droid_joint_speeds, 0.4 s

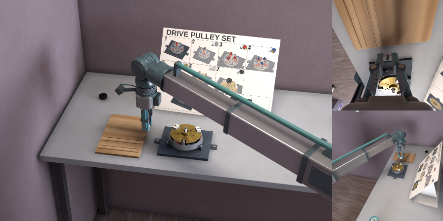R joints 31 94 227 224 0 -94 -27, 828 -471 70, 0 0 -100, -7 -100 0, 19. Torso joints 525. Base. Camera 457 972 1185, 17 -80 -58, -98 -20 0

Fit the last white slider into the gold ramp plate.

[0.04, 0.05, -0.054, -0.053, 0.00, -0.04, -1.38, 1.00, 0.000, 0.000, 0.000, 0.000]
